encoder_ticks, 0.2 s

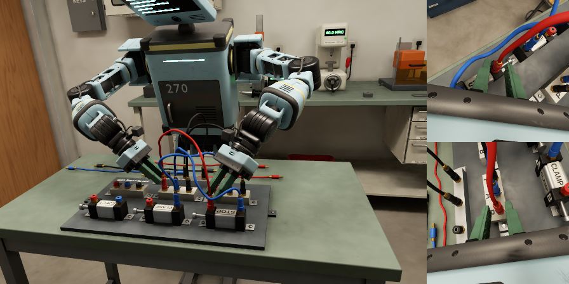R joints 90 18 -85 67 -69 52 -55, 568 33 81, 0 71 -70, 100 0 -1, 25. L joints 102 42 -103 72 -66 30 -30, 676 224 100, 50 -51 -70, -72 -70 0, 25. Torso joints 475. Base. Camera 1329 389 478, -91 -22 -34, -22 97 -6
3068,2252,1084,2810,1265,2641,1417,25,3206,2523,877,2863,1292,2394,1702,25,475,0,0,2048

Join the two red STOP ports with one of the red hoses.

3091,2279,1071,2840,1279,2650,1430,25,3235,2563,859,2915,1275,2409,1732,25,477,0,0,2048
